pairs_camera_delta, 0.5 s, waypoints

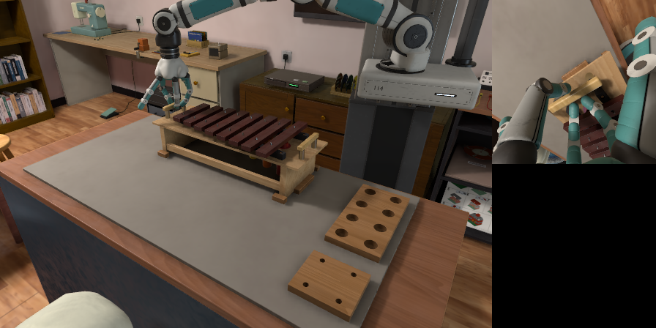R -234 -204 1175, 1 87 50, 82 28 -50, 26, tips 0 -21 146, 112 -36 129, 12 17 147, -12 17 147, -112 -36 129. Base. Camera 571, 0 -87 -50

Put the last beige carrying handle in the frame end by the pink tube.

position x=+0 y=+0 z=+0 rotation rx=+0.0 ry=+0.7 rz=+0.5 grip=-15 thumb thumb_x=+0 thumb_y=+3 thumb_z=+0 index index_x=+0 index_y=+0 index_z=+0 middle middle_x=-6 middle_y=-8 middle_z=+0 ring ring_x=+6 ring_y=-8 ring_z=+0 little little_x=+0 little_y=+0 little_z=+0 | base forward=+0 left=-1 turn_left=+0.0
